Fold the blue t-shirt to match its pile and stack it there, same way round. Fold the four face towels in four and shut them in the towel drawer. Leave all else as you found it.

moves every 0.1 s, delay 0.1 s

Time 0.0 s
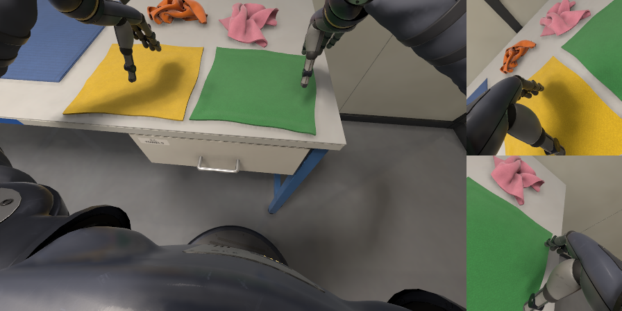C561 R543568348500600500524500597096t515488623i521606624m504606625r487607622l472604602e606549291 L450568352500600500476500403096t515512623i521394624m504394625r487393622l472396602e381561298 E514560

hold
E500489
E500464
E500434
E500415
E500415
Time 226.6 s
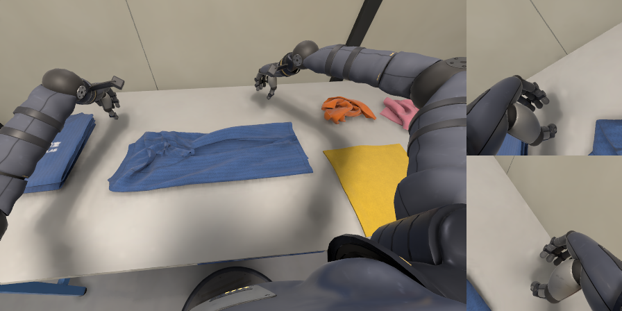C552 R532607412494599511444488582044t515517624i521576625m504577625r488577621l473579610e597548325 L400604380495599516529517406036t515479624i521428625m504428625r487427622l472425609e393579272 E480552

B500500435
B500500443
B500500454
R498499500 B500500469
L498500499 B500500486
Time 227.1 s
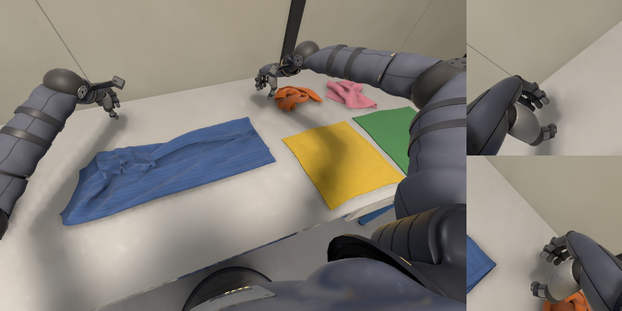C552 R532607412493599511444487582044t515517624i521576625m504577625r488577621l473579610e597548325 L400604380495599516529517406036t515479624i521428625m504428625r487427622l472425609e392579272 E480552

R496499500 L497500498
hold
hold
L500500500
hold
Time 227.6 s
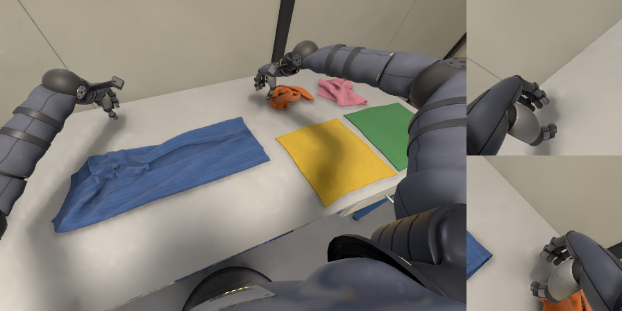C552 R531607412493599511443487581044t515517624i521576625m504577625r488577621l473579610e597548326 L400604379495599516529517406036t515479624i521428625m504428625r487427622l472425609e393579272 E480552

hold
hold
hold
R498499499500500501500
R494498498499501504500
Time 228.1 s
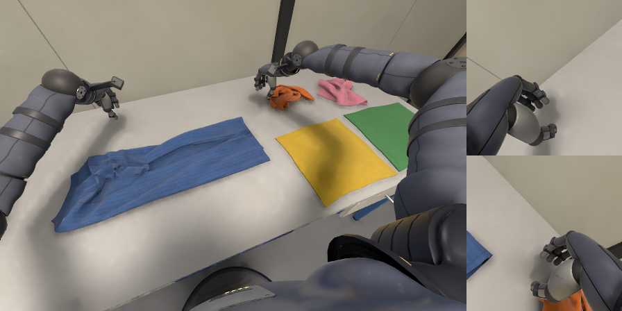C552 R531607412493599511443487582044t515517624i521576625m504577625r488577621l473579610e596548325 L400604379495599516529517406036t515479624i521428625m504428625r487427622l472425609e392579272 E480552

R489497497497502508500
R484495497496503511500
R480493496495504514500e499501500
R477490495494506518500e499501501
R474487495493507521500e499503501
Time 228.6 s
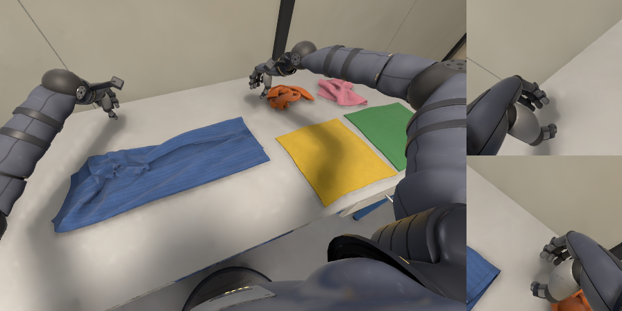C552 R523605410477597506450483585044t515517624i521576625m504577625r488577621l473579610e596549326 L400604379495599516529517406036t515479624i521428625m504428625r487427622l472425609e392579272 E480552

R472484494491508524500e499504501
R470481495489509526500e498504501
R471476497487510529500e498503500
R472472498485511531500e499505501
R475470500484513533500e499506501
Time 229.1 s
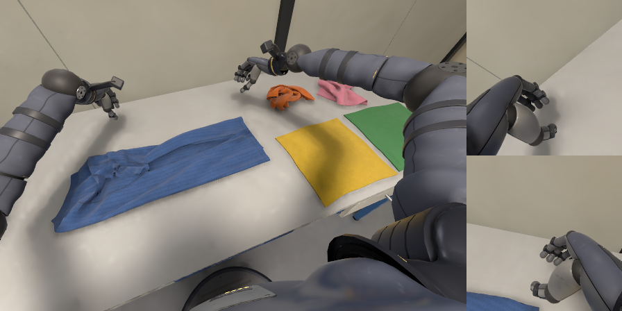C552 R506595408436577496473482595044t515517624i521576625m504577625r488577621l473579610e595551326 L400604379495599516529517406036t515479624i521428625m504428625r487427622l472425609e392579272 E480552

R479469503481514535500e498505502
R484467507479515536500
R490469510477516537500
R497472513475517538500
R503476516473518538500
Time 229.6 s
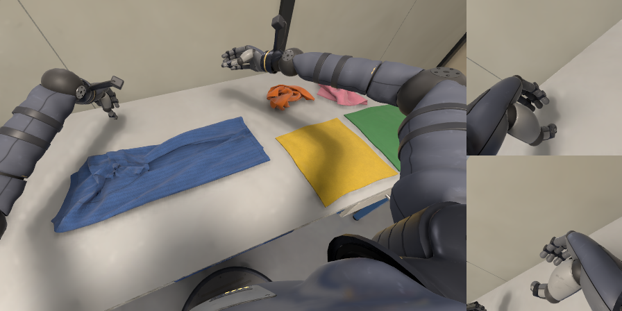C552 R495575410402519501503513599044t515518624i521576625m504577625r488577621l473579610e594554327 L400604379495599516529517406036t515479624i521428625m504428625r487427622l472425609e392579272 E480552

R509482518471519538500
R514491519469520538500e499506500
R517499519467520538500e497509501
R519504518466522538500e497506501
R519505514466525539500e495505502
